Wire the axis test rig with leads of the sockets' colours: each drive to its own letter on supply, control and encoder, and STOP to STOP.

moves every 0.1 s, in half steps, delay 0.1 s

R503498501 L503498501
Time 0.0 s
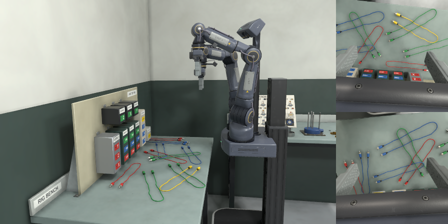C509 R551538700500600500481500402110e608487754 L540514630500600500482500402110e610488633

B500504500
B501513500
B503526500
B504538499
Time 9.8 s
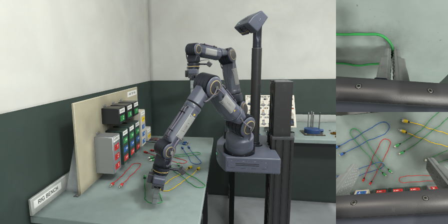C509 R534538639500600500481500402110e591487693 L483638514480598500502500400003e540521540

L490492413499490503500
L491498419
L492510435
L495520458
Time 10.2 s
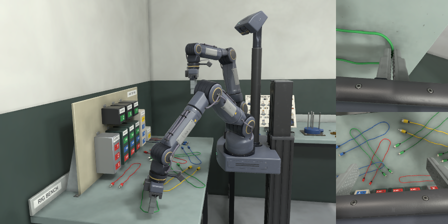C509 R534538639500600500481500402110e591487693 L481637498479598499507500400003e540527535

L498516480
hold
L503498501
hold
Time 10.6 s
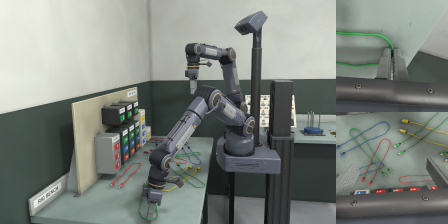C509 R534538639500600500481500402110e591487693 L480640494479598498507500400003e539532532

L503498501500500500519
hold
hold
hold
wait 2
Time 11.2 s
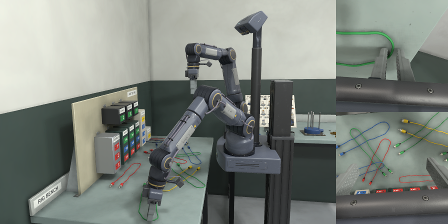C509 R534538639500600500481500402110e591487693 L480641494479598499507500400022e539532532

L503492501
L507470502
L513446502
L517424501
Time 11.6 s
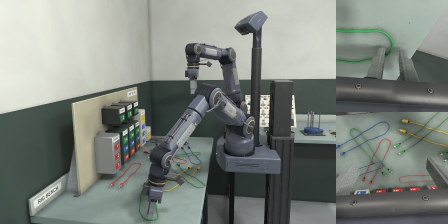C509 R534538639500600500481500402110e591487693 L481637494479598499507500400022e540530532

L520414502
L518426503
L513442502
L509468501
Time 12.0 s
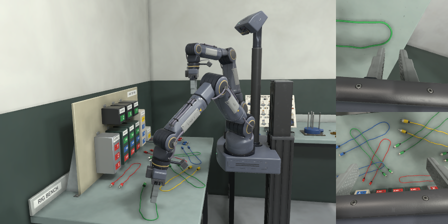C509 R534538639500600500481500402110e591487693 L484621494479598498507500400022e546520536

hold
hold
L501498502
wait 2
R483524518501520504460
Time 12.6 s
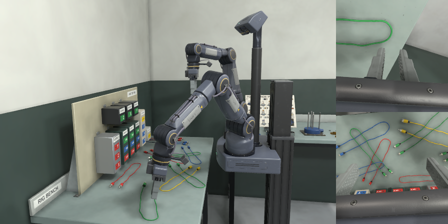C509 R534538639500600500481500402110e591487693 L484618494479598499507500400022e547518537

R460554533502542506460
R442578548502558508460
R434592552503564510460
R437600553505564509460
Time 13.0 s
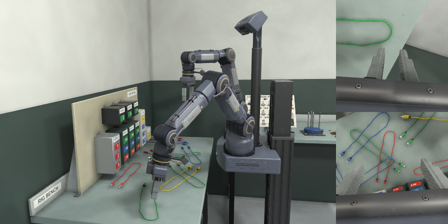C509 R522553648496600503445500417078e588488693 L484618494479598499507500400022e547518537

R439602553506564506460
R442604549506560506460
R446610548506556506463
R451612545506552505500
